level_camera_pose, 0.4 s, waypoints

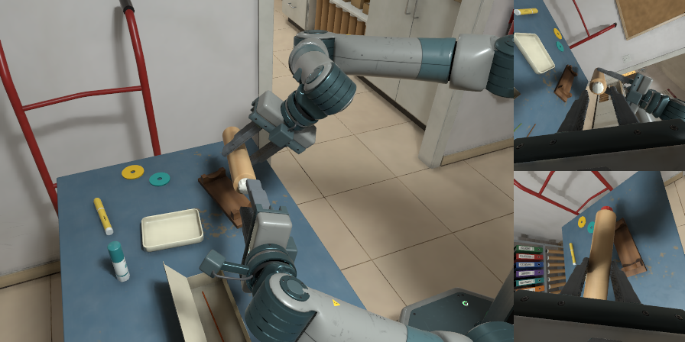R -42 549 732, -64 73 23, 75 66 1, 44. L -14 516 562, -16 18 97, 21 -96 21, 46. Camera 1544, 0 63 78, 100 1 0
R489637433436573523575566501044 L497629391484518597521404521046

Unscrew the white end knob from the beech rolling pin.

R489637433436573523575566501034 L496630394484518597521404521040
